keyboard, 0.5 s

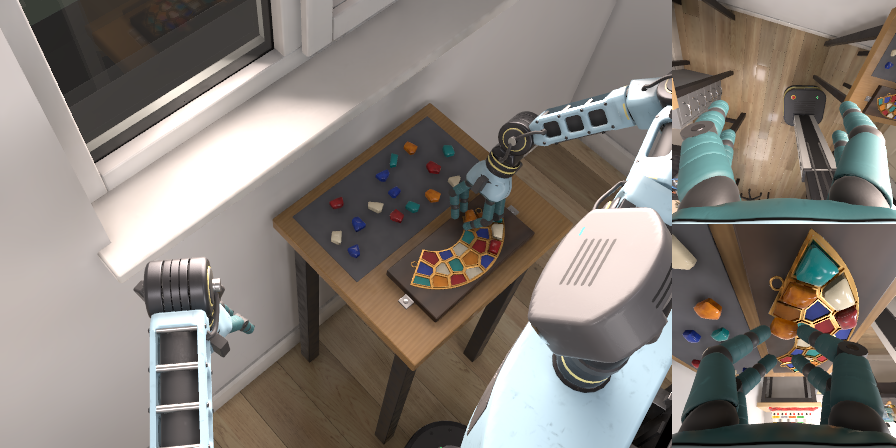R 286 1306 753, -31 91 -26, 65 1 -76, 26, tips 18 -21 131, 19 21 131, -19 16 130, -19 -16 130. L -157 977 341, 0 100 0, 58 0 81, 112, tips 19 66 131, 19 -66 131, -19 -66 131, -19 66 131. Base. Camera 1366, 2 87 49, 100 -2 0

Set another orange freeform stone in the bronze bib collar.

R> f7 x15 index -1 0 0
